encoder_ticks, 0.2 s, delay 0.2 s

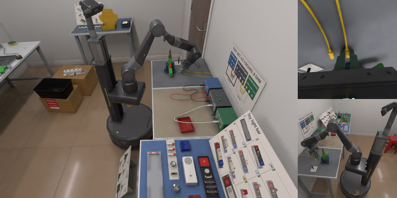R joints -22 44 71 15 87 -148, 507 180 815, -44 10 -89, -23 -97 0, 11. Torso joints 304. Base. Camera 562 -1129 1699, -21 70 -68, 97 23 -6
1792,2549,2853,2220,3042,367,11,304,0,0,2048

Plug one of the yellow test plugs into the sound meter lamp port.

1794,2535,2844,2222,3063,380,0,304,0,0,2048
